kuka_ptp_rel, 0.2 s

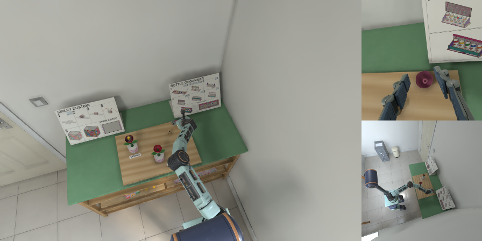R joints -21 76 -53 71 110 44 98, 825 -22 91, 66 16 -74, 23 -97 0, 56. Torso joints 441. Camera -36 221 1522, 51 -16 -85, -30 -95 0

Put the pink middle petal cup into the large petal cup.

PTP_REL {A1 0.14, A2 0.08, A3 0.04, A4 -0.18, A5 -0.03, A6 0.01, A7 0.03}
